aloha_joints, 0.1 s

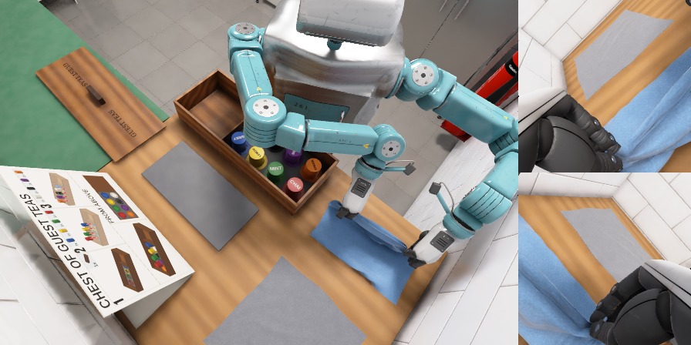R joints 114 -18 -91 83 66 -104 114, 464 145 90, -1 0 -100, 96 -29 0, 0, tips 15 44 122, 21 54 124, 3 52 123. L joints 77 74 -53 114 80 -65 11, 535 323 77, 0 0 -100, -90 44 0, 0, tips 14 -38 125, 22 -49 125, 4 -47 124. Torso joints 173. Base. Camera 775 -49 844, -43 -8 -90, -25 97 3
[1.350, 1.295, -0.932, 1.988, 1.399, -1.142, 0.201, 0.00, 0.014, -0.038, 0.125, 0.022, -0.049, 0.125, 0.004, -0.047, 0.124, 1.994, -0.322, -1.584, 1.445, 1.155, -1.817, 1.991, 0.00, 0.015, 0.044, 0.122, 0.021, 0.054, 0.124, 0.003, 0.052, 0.123, 0.173, 0.000, 0.000, 0.000]

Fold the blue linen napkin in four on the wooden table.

[1.334, 1.353, -0.920, 2.028, 1.434, -1.123, 0.185, 0.00, 0.020, -0.078, 0.102, 0.017, -0.022, 0.110, 0.005, -0.037, 0.117, 2.008, -0.336, -1.575, 1.484, 1.168, -1.816, 1.997, 0.00, 0.021, 0.075, 0.104, 0.020, 0.032, 0.113, 0.005, 0.043, 0.119, 0.173, 0.000, 0.000, 0.000]
